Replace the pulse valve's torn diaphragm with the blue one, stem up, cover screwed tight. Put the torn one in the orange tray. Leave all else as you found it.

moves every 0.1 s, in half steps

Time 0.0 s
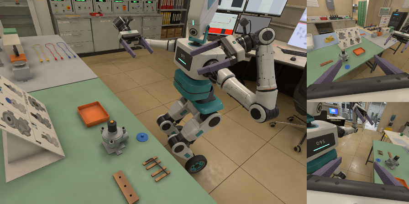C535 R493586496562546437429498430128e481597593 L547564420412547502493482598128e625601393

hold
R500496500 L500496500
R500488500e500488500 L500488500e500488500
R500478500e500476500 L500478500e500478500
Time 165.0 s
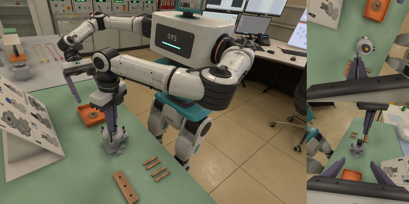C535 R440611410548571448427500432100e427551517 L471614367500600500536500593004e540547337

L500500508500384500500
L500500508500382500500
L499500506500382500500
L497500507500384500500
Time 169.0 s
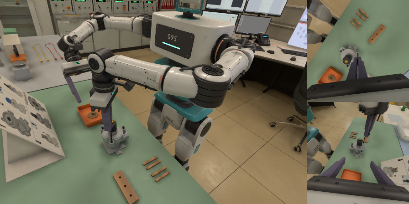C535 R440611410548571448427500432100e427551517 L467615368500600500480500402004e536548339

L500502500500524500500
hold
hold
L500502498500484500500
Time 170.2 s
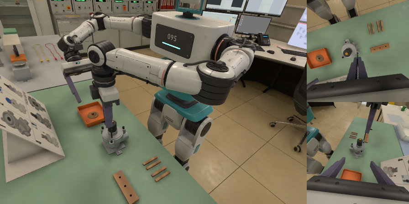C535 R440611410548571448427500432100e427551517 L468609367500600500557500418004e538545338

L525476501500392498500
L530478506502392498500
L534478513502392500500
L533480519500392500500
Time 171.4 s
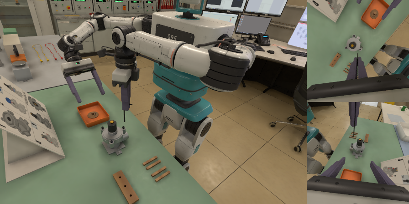C535 R440611410548571448427500432100e427551517 L481602384501600500506500600004e540535338

L490504529500392500500
L489506523500392500500
L489506517500392500500
L492506510500392500500
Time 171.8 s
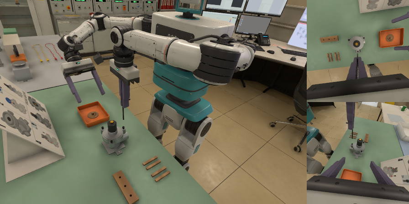C535 R440611410548571448427500432100e427551517 L479603389501600500431500572004e536533341

L493508506500390500500
L494508501500392500500
L494506501500400500500
L496504501500438500500
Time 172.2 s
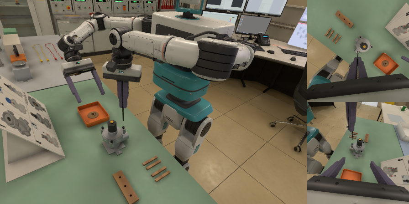C535 R440611410548571448427500432100e427551517 L478604390500600501400500500004e536531342

L498502498500478500500
hold
hold
L500512500500490500500
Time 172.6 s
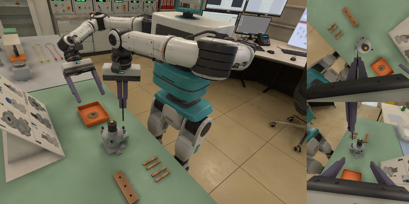C535 R440611410548571448427500432100e427551517 L477605390500600501400500490004e535531342

L500524500500478500500
L498532500500474500500
L498532500500474500500
L498526500500480500500
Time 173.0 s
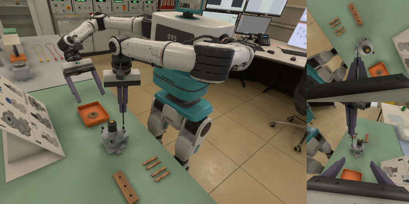C535 R440611410548571448427500432100e427551517 L477611390500600500404500472004e535534342

L500518500500488500500
L500514500
L500512500
hold
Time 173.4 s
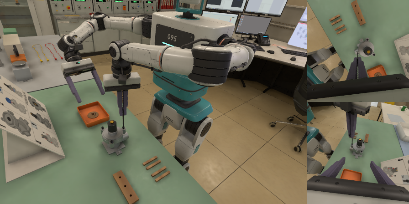C535 R440611410548571448427500432100e427551517 L477614390500600500406500467004e534535342

L500502500
hold
hold
L504502501500546500500
L506502501500594500500
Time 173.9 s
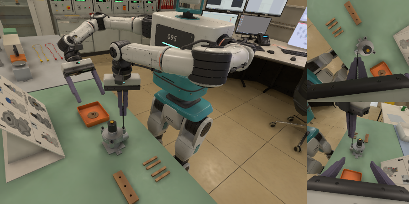C535 R440611410548571448427500432100e427551517 L478615390500600500400500491004e534536342

L508502500500612500500e502506498
L508502498500614500500e507500494
L507502496500614500500
L507502494500612500500
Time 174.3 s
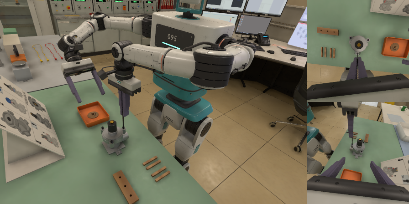C535 R440611410548571448427500432100e427551517 L479615389500600500429500570004e535537341

L505502493500612500500
L505502493500612500500
L502502491500612500500
L500502492500612500500
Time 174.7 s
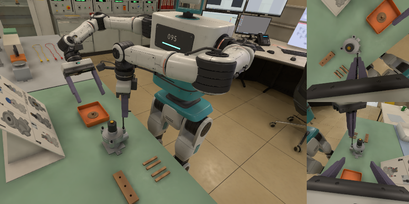C535 R440611410548571448427500432100e427551517 L480615388500600500506500600004e537539339

L498502492500612500500
L496502493500614500500
L494502493500614500500
L495502495500612500500
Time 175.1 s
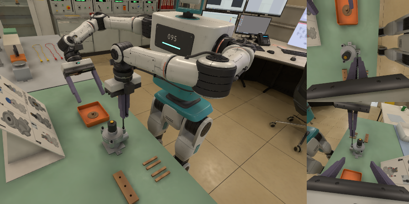C535 R440611410548571448427500432100e427551517 L479615386500600501580500560004e537541339

L493502497498612500500e497498503
L493502497498612500500
L492502500500612500500
L492502500500612500500
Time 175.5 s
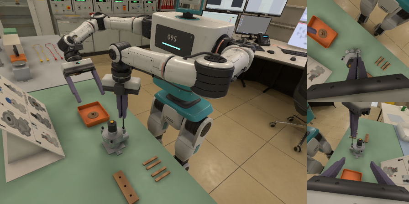C535 R440611410548571448427500432100e427551517 L477615386500600500598500479004e536541339

L493502504500612500500
L493502504500612500500
L495502505500614500500
L495502507500614500500
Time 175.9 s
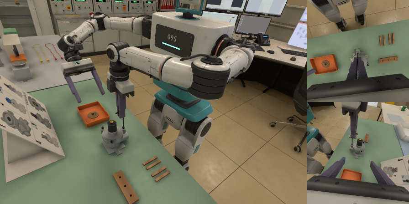C535 R440611410548571448427500432100e427551517 L476615387500600500547500412004e535543340

L497502507500612500500
L500502508500612500500e497496503
L502502508500612502500
L502500508500604500500
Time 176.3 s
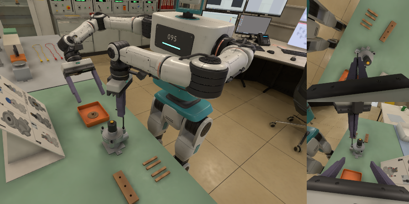C535 R440611410548571448427500432100e427551517 L476615389500600500465500406004e534543341

L501496504500564500500
L500490500500514500500
L499490496500454500500
L499496494500406500500
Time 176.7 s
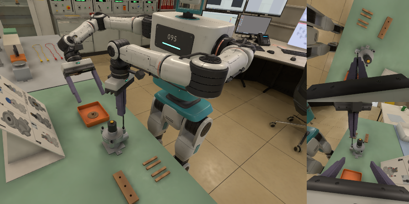C535 R440611410548571448427500432100e427551517 L476613388500600500472500404004e534543341

L498500492500388500500
L500500492502384500500
L503500493502384500500
L505500493500384500500
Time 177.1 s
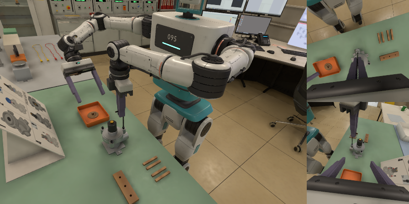C535 R440611410548571448427500432100e427551517 L476613387500600500557500418004e535542340

L505500495500384500500e505488497
L507500496500382500500
L508500498500382500500
L508500498502384500500
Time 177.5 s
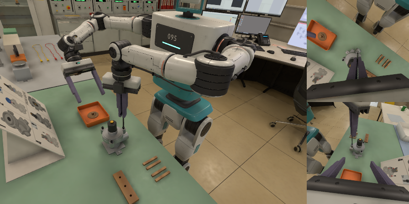C535 R440611410548571448427500432100e427551517 L478613386500600500600500493004e536540340

L508500500502384500500
L507500503500382500500
L505500505500382498500e500484502
L505500505500384498500
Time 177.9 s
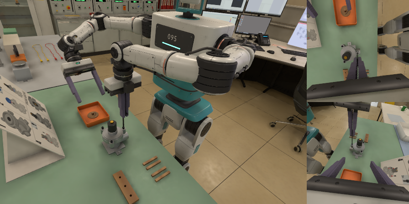C535 R440611410548571448427500432100e427551517 L479614387500600500568500573004e537539339

L505498505500384500500
L504500507500384500500
L502500508500382500500
L500500508500382500500
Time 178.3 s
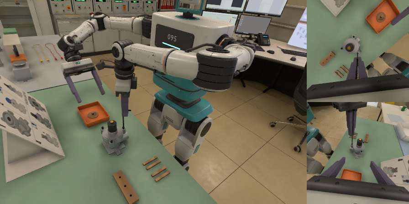C535 R440611410548571448427500432100e427551517 L480613388500600500485500599004e537537340

L497500507500384500500
L495500507500384500500
L493500508500382500500
L493500506500384500500
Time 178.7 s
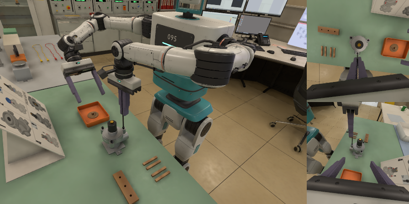C535 R440611410548571448427500432100e427551517 L479613390500600500414500551004e535535341

L495500503500396498500
L496500501500412500500e497486505
L496500499500440500500
L498500500500466500500
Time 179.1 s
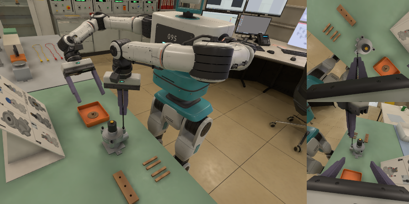C535 R440611410548571448427500432100e427551517 L478613390500600500400500496004e534533342

L500506500500486500500
L500510500500496500500
L500508500
hold
hold
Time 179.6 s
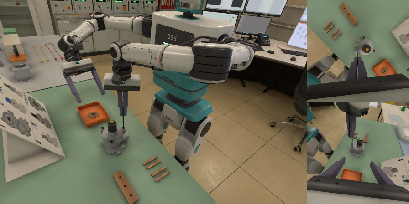C535 R440611410548571448427500432100e427551517 L478615390500600500400500492004e534534342

L504502499500550500500
L506502499500600500500
L507502496500616500500
L507502494500616500500
